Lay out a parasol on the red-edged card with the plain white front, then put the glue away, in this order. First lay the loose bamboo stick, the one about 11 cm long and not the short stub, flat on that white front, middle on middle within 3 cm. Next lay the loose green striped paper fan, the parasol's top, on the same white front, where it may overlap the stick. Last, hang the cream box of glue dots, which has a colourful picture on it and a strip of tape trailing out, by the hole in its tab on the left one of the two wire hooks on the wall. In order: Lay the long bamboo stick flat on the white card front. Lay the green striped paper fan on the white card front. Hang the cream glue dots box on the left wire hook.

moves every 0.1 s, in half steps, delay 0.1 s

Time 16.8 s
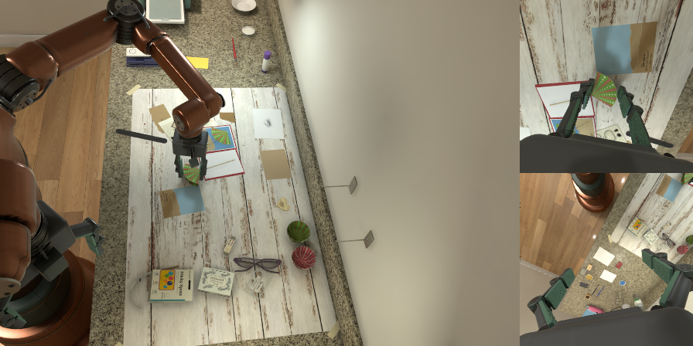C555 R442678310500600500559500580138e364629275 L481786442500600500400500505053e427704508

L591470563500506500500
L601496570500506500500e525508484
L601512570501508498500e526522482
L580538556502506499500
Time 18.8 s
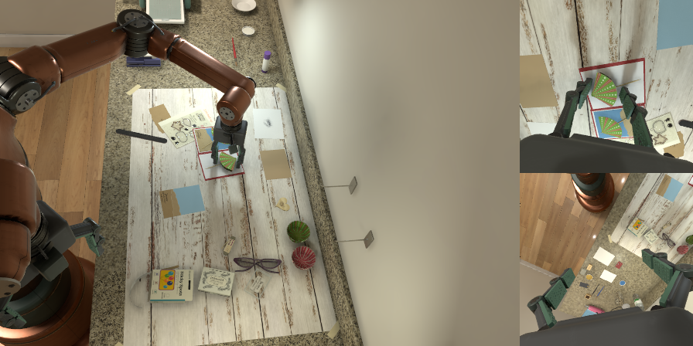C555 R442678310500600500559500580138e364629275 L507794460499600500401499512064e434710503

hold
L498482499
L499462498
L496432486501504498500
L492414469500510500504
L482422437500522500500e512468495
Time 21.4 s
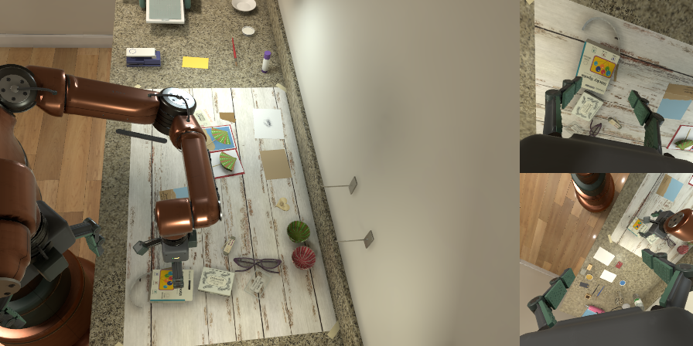C555 R442678310500600500559500580138e364629275 L478779359500600501486499599103e468725444

L492500475498510499500
hold
R499498502
hold
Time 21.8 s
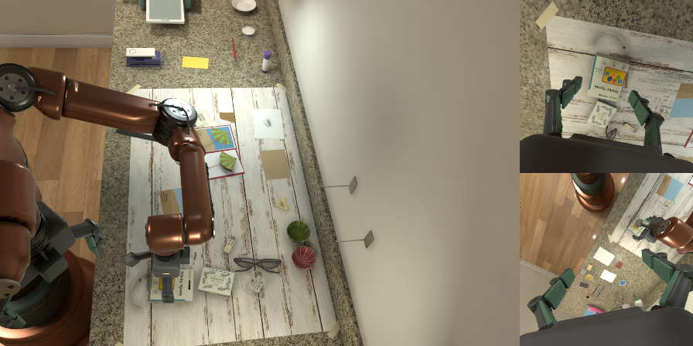C555 R442678310500600500559500580138e364629275 L476779352500600500495500600103e469726437

L498504499
L498526499500498500500
L498552499500496500500
L499568502
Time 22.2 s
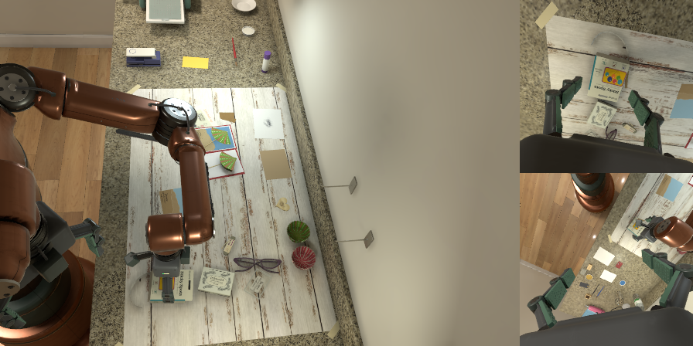C555 R442678310500600500559500580138e364629275 L476780352500600500495500600103e469726438

L499568502
L500554500
L498540499
L498520499
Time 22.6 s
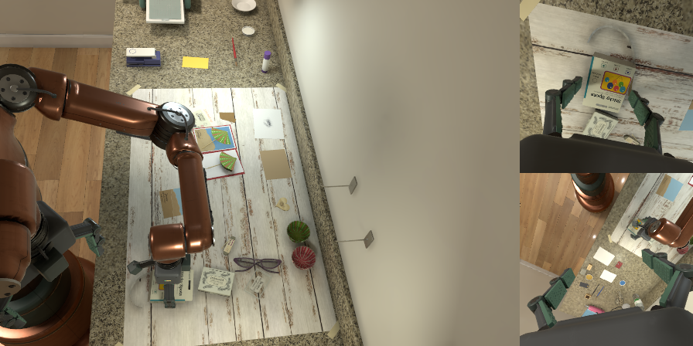C555 R442678310500600500559500580138e364629275 L476793352500600500493500600103e467731438

hold
hold
hold
L500500500500498500478
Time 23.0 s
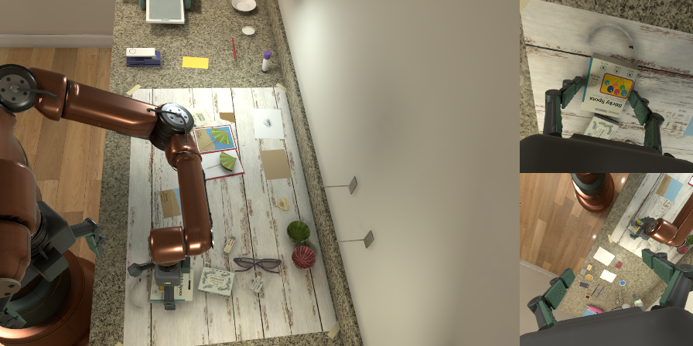C555 R442678310500600500559500580138e364629275 L476795352500600500493500600103e467732438

hold
hold
hold
hold
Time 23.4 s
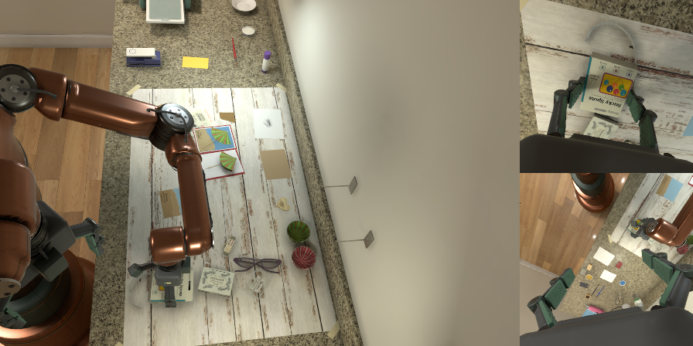C555 R442678310500600500559500581138e364629275 L476795352500600500493500600088e467732438

hold
L498500499500500500493
hold
hold
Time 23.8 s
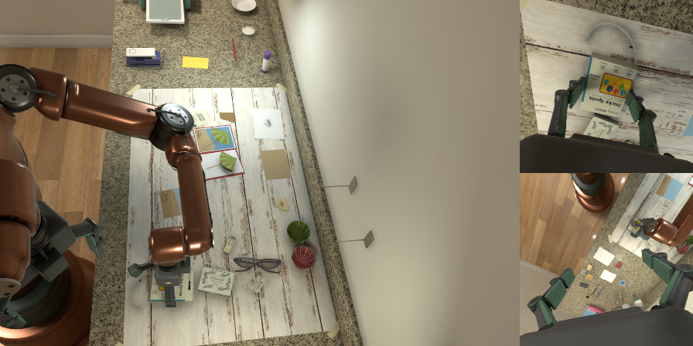C555 R442678310500600500559500580138e364629275 L476795352500600500493500600086e467732438

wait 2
L500480500e502498501
L501456502e506488500
L509420505e514470502
L518396511e520450502
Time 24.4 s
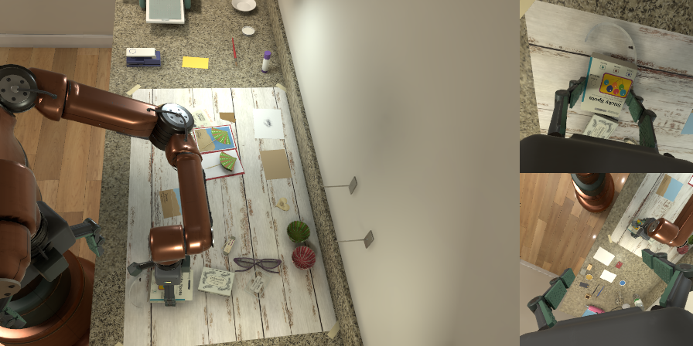C555 R442678310500600500559500580138e364629275 L476792352500600500493500600086e467732439

L527384516502500494500e525428507
L534386520502500484500e526414509
L544398523506500472500e523414513
L551410527506498464500e520404518
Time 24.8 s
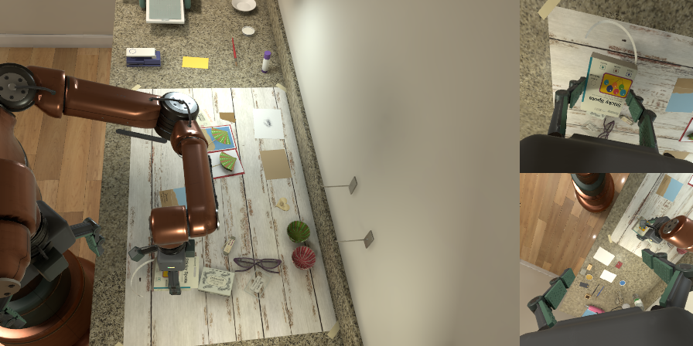C555 R442678310500600500559500581138e364629275 L480772354504600500493500600086e471720440

L561424534506498458500e512414524
L570436538506498456500e505430533
L577450544506498456500
L585460546506496456500
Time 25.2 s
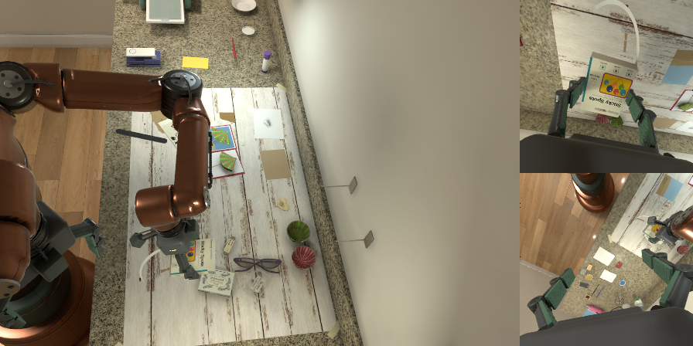C555 R442678310500600500559500580138e364629275 L491758360529596503492499600086e474704444

L588466548507498454500
L588472548507498454500
L588478548507498454500
L588482548504498455500
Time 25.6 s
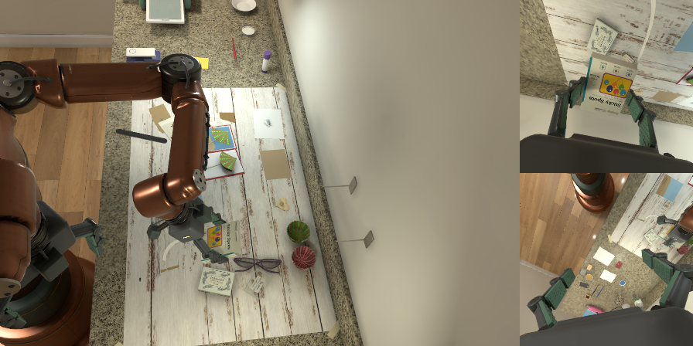C555 R442678310500600500559500580138e364629275 L510750370558581507490498599086e472697453

L590486550505498454500
L590486550507498454500
L588488549507498454500
L587486547506498456500
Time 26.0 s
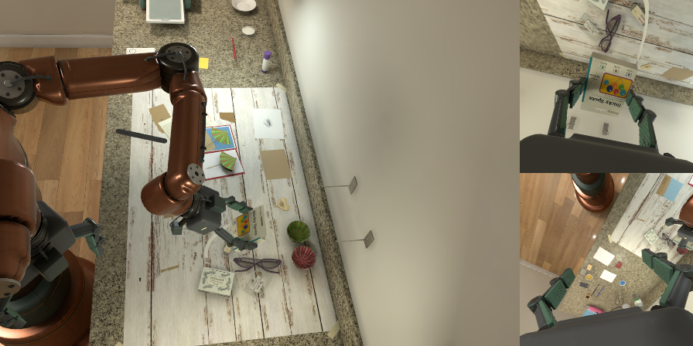C555 R442678310500600500559500580138e364629275 L525748377576564510488498599086e471696457

L577490542505498460500
L566490537503498466500
L558492531502500469500e498482506
L547494526503500474500e508442488
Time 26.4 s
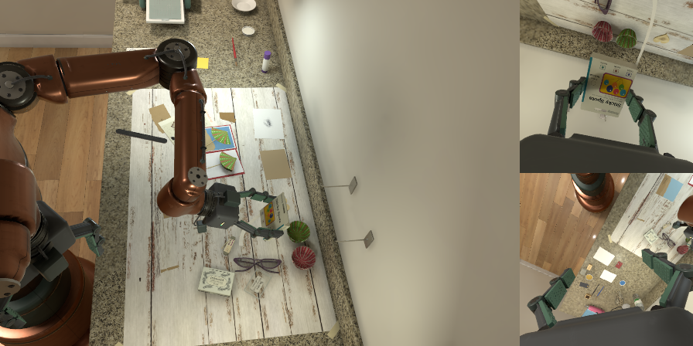C555 R442678310500600500559500580138e364629275 L540746385590542513486499599086e469697461

Re498498499 L540494520504500478500e515412463
L534496518502498484500e518402445
L531496521502498486500e514400435
L531494521502498486500e512410427
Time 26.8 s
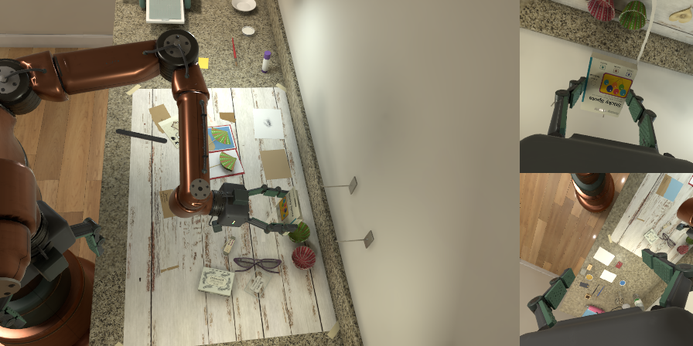C555 R442678310500600500559500580138e364629275 L548745389595528514486499599086e471684456

L536494527502498486500e508432436
L542490528503498490500e504450449
L533494524502498494500e501468467
L517496513e500484485
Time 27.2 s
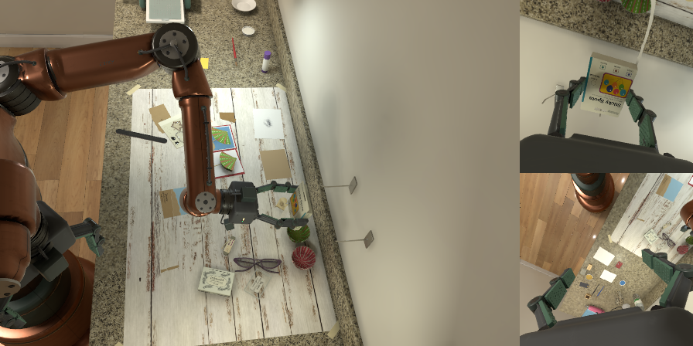C555 R442678310500600500559500580138e364629275 L555744393597519514486500599086e472670444

hold
hold
L498500499
hold
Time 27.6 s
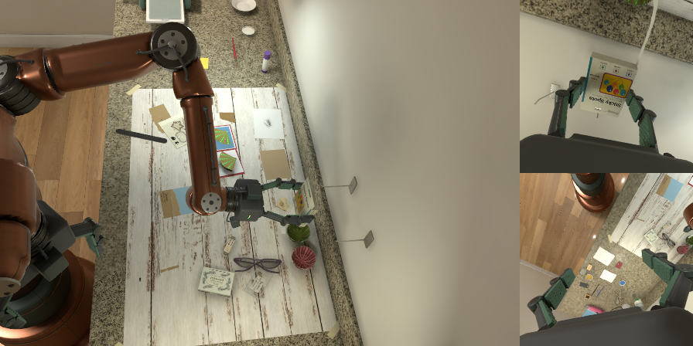C555 R442678310500600500559500581138e364629275 L557744395597518515485500599086e472668442

hold
L500496500
L500476500
L502454499
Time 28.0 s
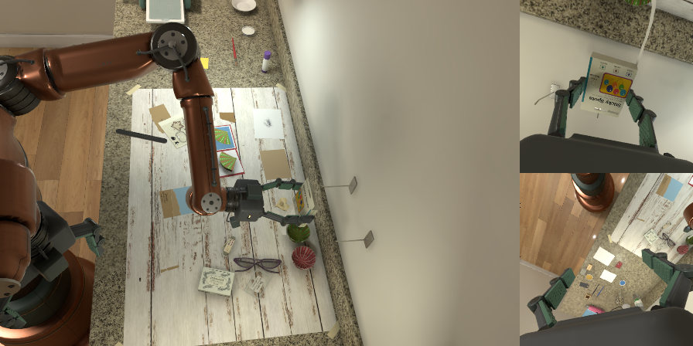C555 R442678310500600500559500580138e364629275 L557744395597518515485500599086e472668442

L504446499
L508454502
L513472504
L518486503
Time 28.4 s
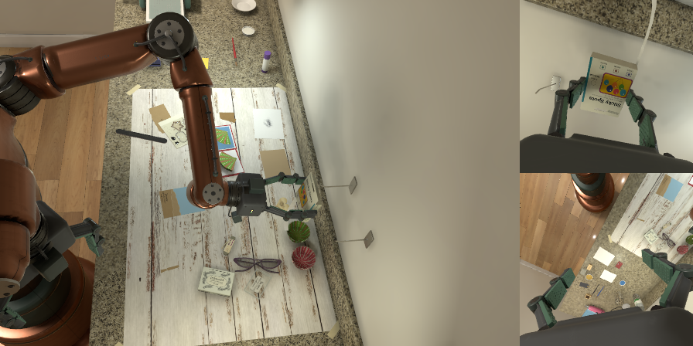C555 R442678310500600500559500580138e364629275 L558735395597518515485500599086e471664446

L518498503
L518504503
L518506503
L520508503
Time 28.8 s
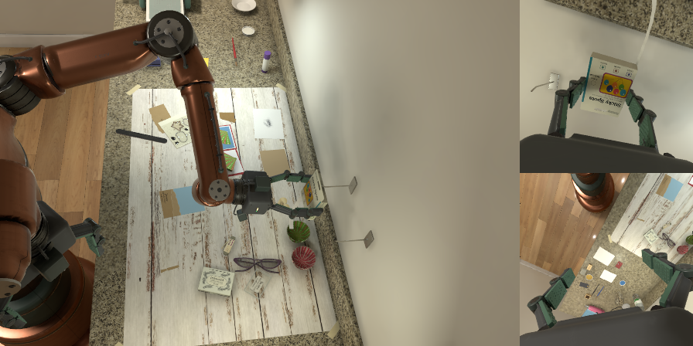C555 R442678310500600500559500580138e364629275 L562734395597518515485500599086e471664446

L520510503
L522510504
L524506503
L526504503
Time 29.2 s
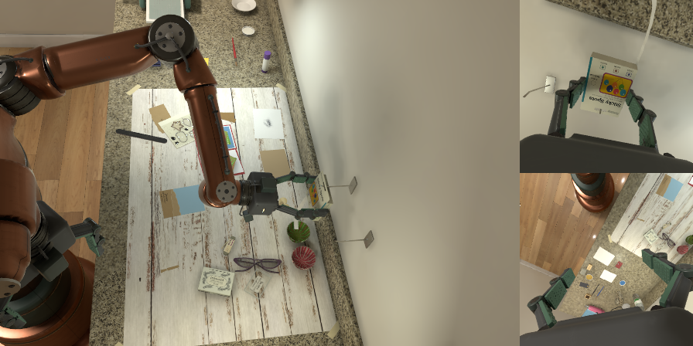C555 R442678310500600500559500580138e364629275 L566736396597518515485500599086e471666445

L528502506
L528500506
L520500503
hold
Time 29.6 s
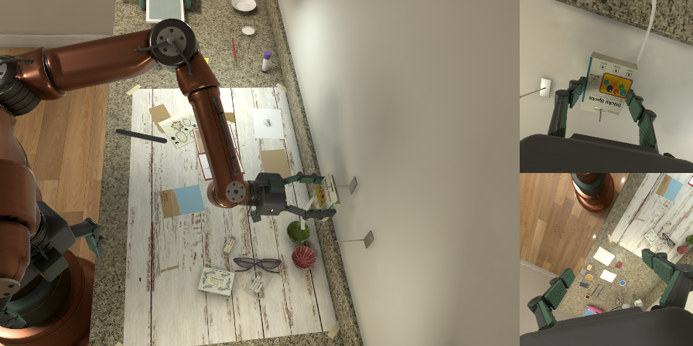C555 R442678310500600500559500580138e364629275 L571737397597518515485500599086e472667443

hold
hold
L498500499500500500522
hold
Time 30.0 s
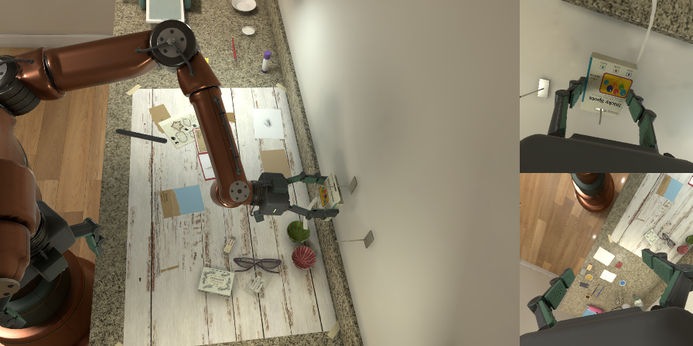C555 R442678310500600500559500580138e364629275 L572737397597518515485500599086e472667443

hold
hold
hold
hold
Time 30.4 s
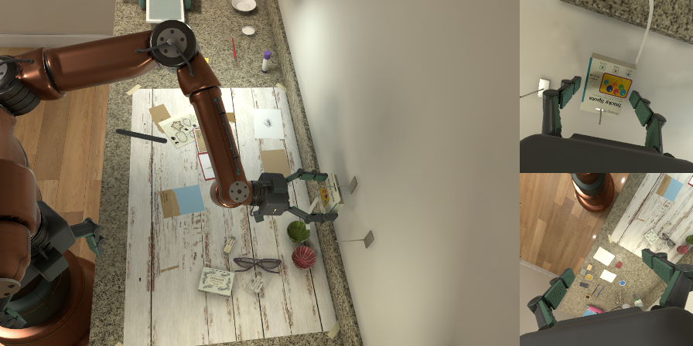C555 R442678310500600500559500580138e364629275 L572737397597518515485500599108e472667443

L494496500
L482494497
L462492494
L441488490
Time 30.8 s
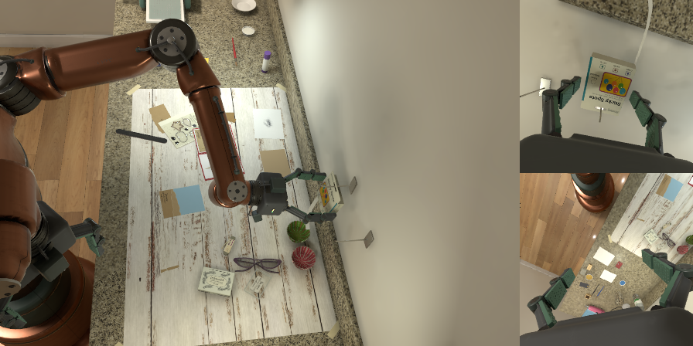C555 R442678310500600500559500580138e364629275 L570737397597518515485500599108e472667443

L422484489
L408482487
L405482484
L413484486e494480500
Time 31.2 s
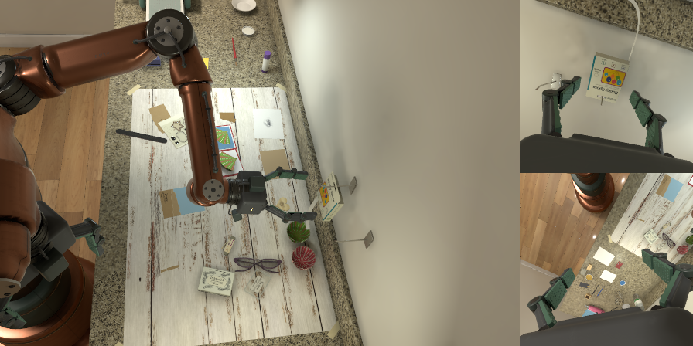C555 R442678310500600500559500580138e364629275 L556734395597518514486500599108e470664447

L437488489
L466494495
hold
hold
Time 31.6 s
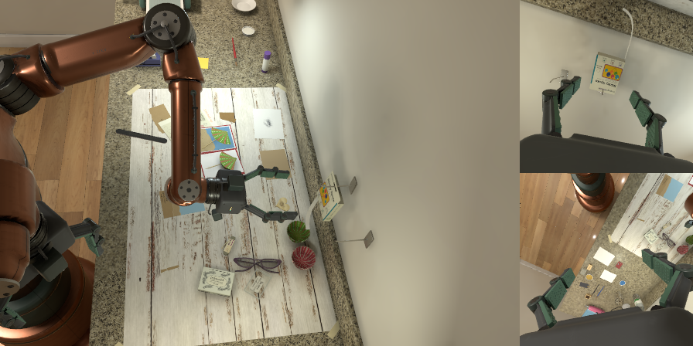C555 R442678310500600500559500581138e364629275 L545732393597518514485500599108e469661447

hold
hold
hold
hold
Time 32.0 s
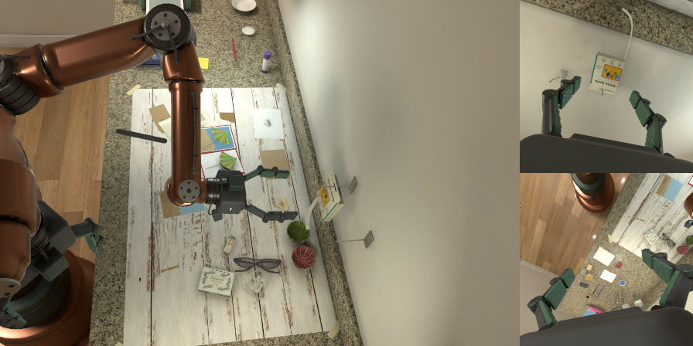C555 R442678310500600500559500581138e364629275 L545732393597518515485500599108e469661447

L499498498
hold
hold
hold
hold
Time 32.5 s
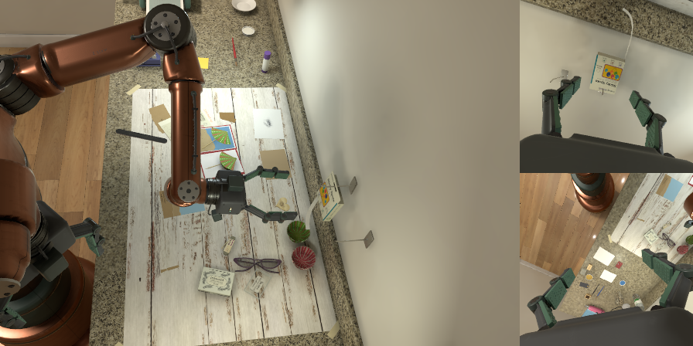C555 R442678310500600500559500580138e364629275 L545732393597518515485500599108e469661447

hold
hold
hold
hold
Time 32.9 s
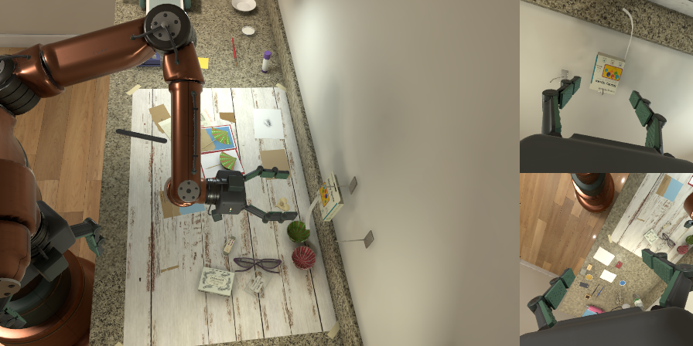C555 R442678310500600500559500580138e364629275 L545732393597518515485500599108e469661447

hold
